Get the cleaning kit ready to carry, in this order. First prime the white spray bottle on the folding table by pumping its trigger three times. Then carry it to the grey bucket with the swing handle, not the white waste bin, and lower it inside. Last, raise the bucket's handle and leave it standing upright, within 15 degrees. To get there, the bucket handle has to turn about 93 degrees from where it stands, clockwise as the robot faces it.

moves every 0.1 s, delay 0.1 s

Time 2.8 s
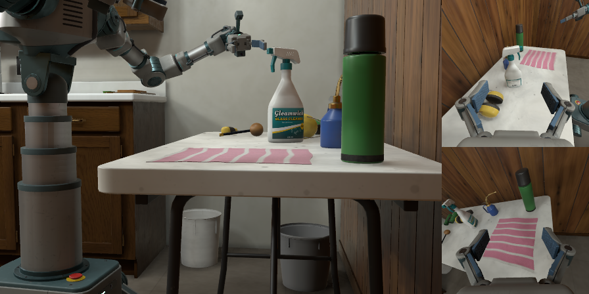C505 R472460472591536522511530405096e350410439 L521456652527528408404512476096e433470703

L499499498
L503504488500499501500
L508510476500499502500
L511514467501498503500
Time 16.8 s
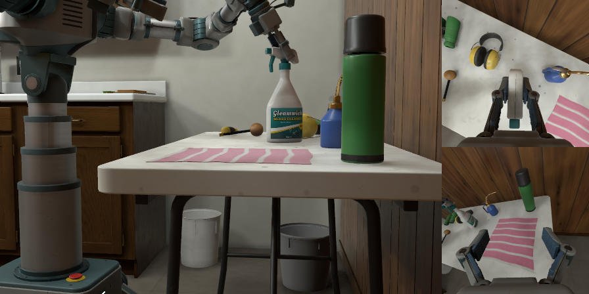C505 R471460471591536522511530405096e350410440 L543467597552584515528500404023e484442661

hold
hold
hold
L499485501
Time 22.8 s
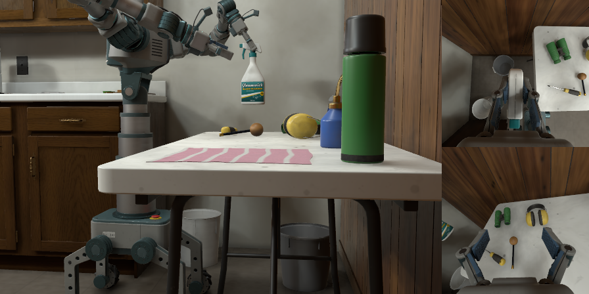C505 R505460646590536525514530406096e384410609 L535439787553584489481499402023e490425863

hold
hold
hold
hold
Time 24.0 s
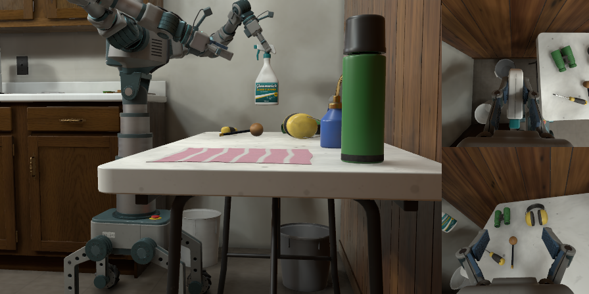C505 R505460645590536525514530406096e385410609 L553440793553584489480499402023e490428864

L546498518500501499500
L546500518
L545504517e511499488
L542509517500501499500
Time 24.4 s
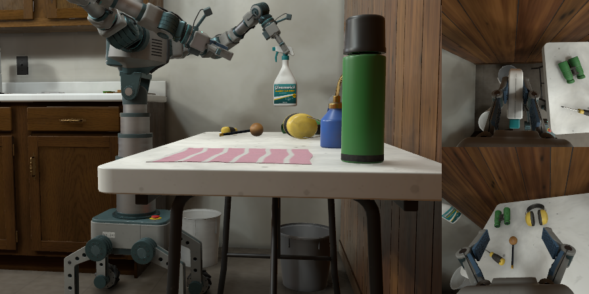C505 R505460646590536525514530406096e385410609 L575442801553584488479499402023e494429860

L539516516
L535525514
L528532510
L520538508501501500500
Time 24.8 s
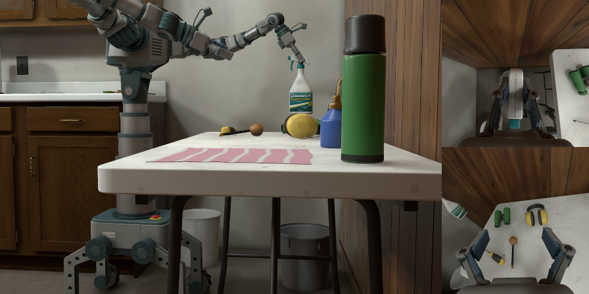C505 R505460646590536525514530406096e385410609 L592452807553584487478499403023e498432855

L512542506
L505544503
L501546501
L499546500
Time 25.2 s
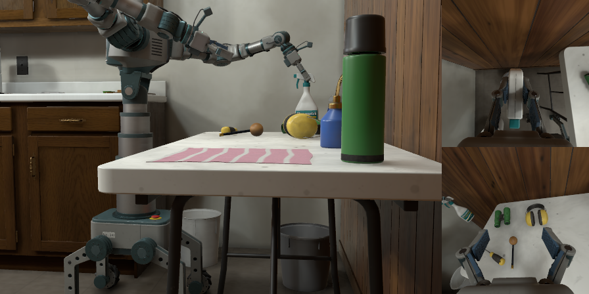C505 R505460646590536525514530406096e384410609 L598473809553584487477500403023e499440854

L497546500
L497543500
L497533500
L497522499
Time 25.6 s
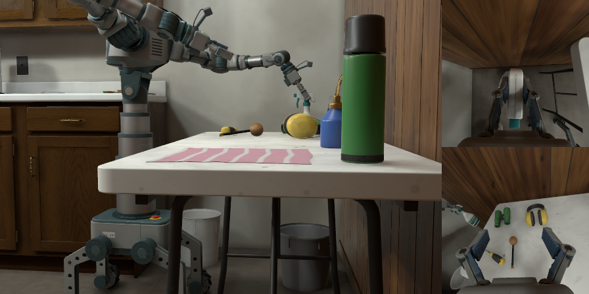C505 R505460646590536525514530406096e384410609 L598495809553584487477500403023e497448854

L497509499
hold
hold
hold
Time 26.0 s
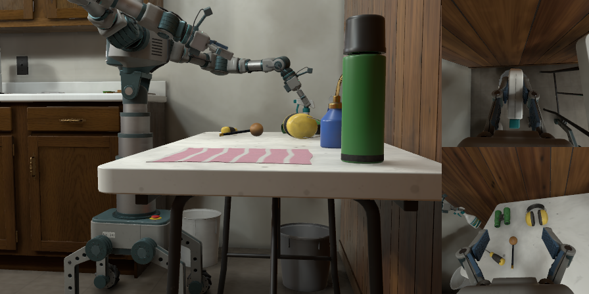C505 R505460646590536525514530406096e384410609 L598500809553584487477500403023e497451854

hold
L498496500
hold
L498495499
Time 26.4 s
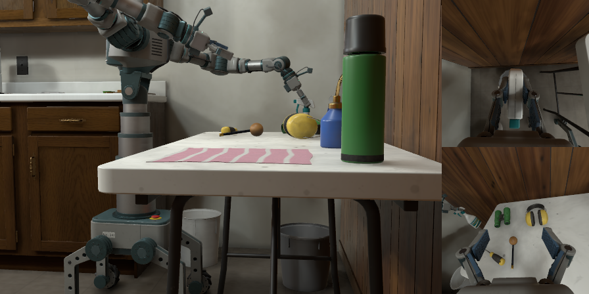C505 R505460646590536525514530406096e384410609 L598500809553584487477500403023e497451854

hold
hold
hold
L497496500
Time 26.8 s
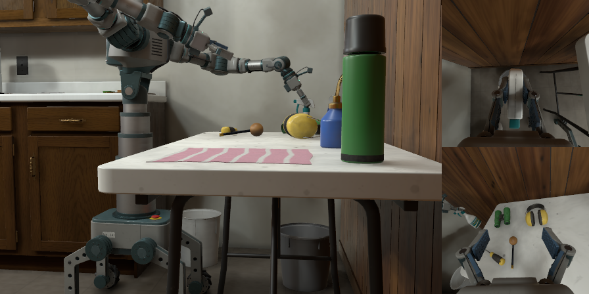C505 R505460646590536525514530406096e384410609 L598500809553584487477500403023e497451853

Re502501500 L497497500e502500499
L498499500e503504498
R498497500e502500502 L498501500e502507498
Re501500502 L499502500e502509499
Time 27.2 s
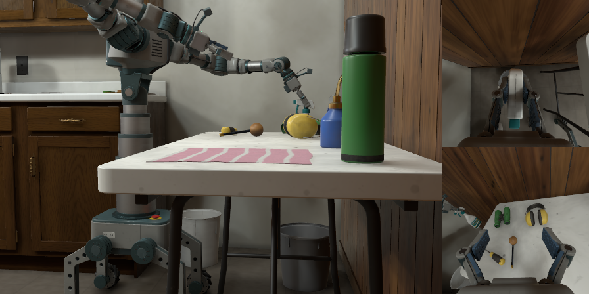C505 R505460646590536525514530406096e384410609 L598501809553584487477500403023e498452854

Re501501503 L498504500e502511499
Re501502503 L498505500e502512499
R498498499e501502504 L498506500e502514499
Re500502504 L498508500e502516499
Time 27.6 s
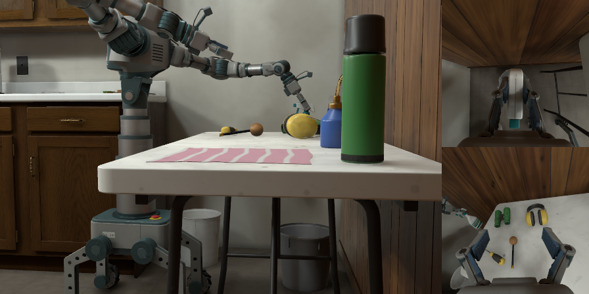C505 R505460646590536525514530406096e384410611 L598505809553584487477500403023e498456854

Re500503505 L498511500e502517499
R498497500e500504506 L498511500e503518500
Re499504508 L498512500500500500500e503520500
Re499504508 L498513500e503521500
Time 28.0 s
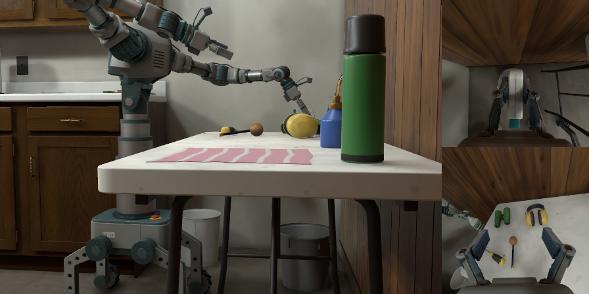C505 R505460646590536525514530406096e382411614 L598512809553584487477500403023e498464855

Re499505509 L499513500e503521500
R498497499e499506510 L498515500e503523500
R498497499500500499500e499507510 L498516500e503524500
Re499508510 L498517499e503523500
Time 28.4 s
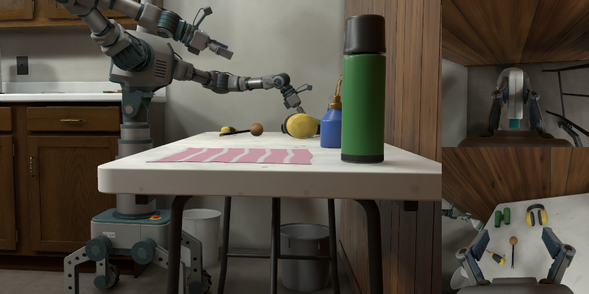C505 R505459646590536525514530406096e380413619 L598521809553584487477500403023e499474856

R498498500e499509510 L498517500e503523500
Re500509511 L498517500500500500500e504524500
Re500509512 L498518500e504525500
Re500510512 L498518499e504525500
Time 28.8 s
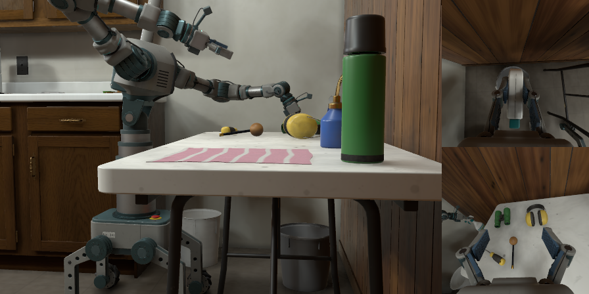C505 R504459646590536525514530405096e378416625 L598531809552584488477500403023e499484857

Re500511511 L498516500e504524501
Re500512511 L498515500e504523501
Re501512512 L499515500e504523501
Re501513512 L499516499e504525500
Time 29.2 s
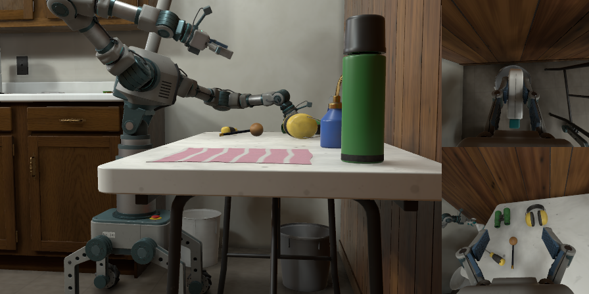C505 R505459646590536525514529405096e377421631 L598539809552584487477500403023e500495858

Re502513512 L498516500500500500500e504525501
Re502514512 L498517499e504525501
R498498499e503515512 L498516500e504525501
Re503515511 L498515499e504525501
